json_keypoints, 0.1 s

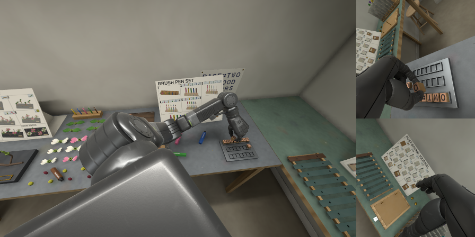R 444 -412 480, 0 0 -100, 100 0 0, 96, tips 15 -12 123, 21 106 124, 4 106 125, -13 107 122, -28 104 102. L 484 211 102, 19 0 -98, 4 100 1, 4, tips 15 -34 124, 16 -63 125, 7 -45 63, -10 -42 56, -22 -42 51. Base. Head 57 48. Camera 35 65 670, 36 55 -75, 83 -55 0
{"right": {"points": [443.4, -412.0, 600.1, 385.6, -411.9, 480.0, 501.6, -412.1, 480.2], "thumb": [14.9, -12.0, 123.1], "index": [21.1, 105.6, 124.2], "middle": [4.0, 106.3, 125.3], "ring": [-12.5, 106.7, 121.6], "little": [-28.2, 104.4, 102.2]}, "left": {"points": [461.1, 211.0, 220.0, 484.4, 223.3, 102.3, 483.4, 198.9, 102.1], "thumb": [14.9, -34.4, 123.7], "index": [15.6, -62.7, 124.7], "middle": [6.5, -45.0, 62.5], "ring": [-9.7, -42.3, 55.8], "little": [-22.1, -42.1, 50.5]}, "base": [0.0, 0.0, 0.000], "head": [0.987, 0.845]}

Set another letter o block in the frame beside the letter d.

{"right": {"points": [444.3, -412.9, 599.4, 386.4, -412.6, 479.3, 502.4, -412.8, 479.4]}, "left": {"points": [506.1, 175.4, 208.4, 531.7, 178.9, 90.8, 526.1, 159.7, 90.7], "thumb": [19.1, -64.8, 109.3], "index": [21.3, -32.6, 110.8], "middle": [6.5, -44.6, 62.8], "ring": [-9.8, -42.4, 55.8], "little": [-21.8, -42.2, 50.4]}, "base": [0.0, -0.1, 0.000]}
